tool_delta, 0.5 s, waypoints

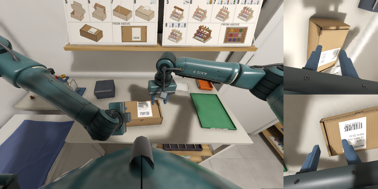R 84 396 336, -1 100 1, -100 0 -10, 50. L -76 404 266, 10 76 64, -7 -64 77, 40. Base. Head 0 46. Camera 541, 0 72 70, 100 0 0

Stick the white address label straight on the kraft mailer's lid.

R494479486500500500500 L522519484509500498500 B500500500 E500500
